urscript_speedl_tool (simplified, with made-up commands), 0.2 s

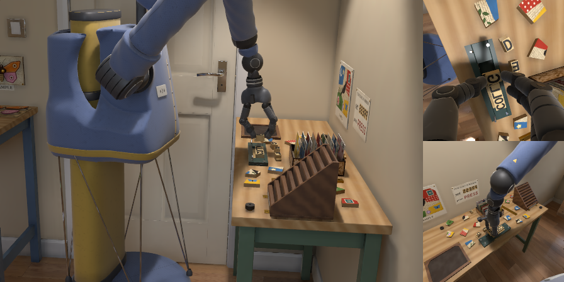R 196 516 1896, 15 99 -1, 91 -14 -38, 32, tips 0 -24 177, 15 22 179, -15 38 178. Base. Camera 1414, 1 28 96, 100 -3 0

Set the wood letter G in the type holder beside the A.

speedl(in_tool([-0.004, -0.011, 0.031, -0.01, 0.02, -0.01]), a=5)
rq_move(227)
set_thumb([0.000, 0.000, 0.000])
set_index([0.000, 0.000, 0.000])
set_middle([0.000, 0.000, 0.000])
set_base([0.000, 0.000, 0.00])
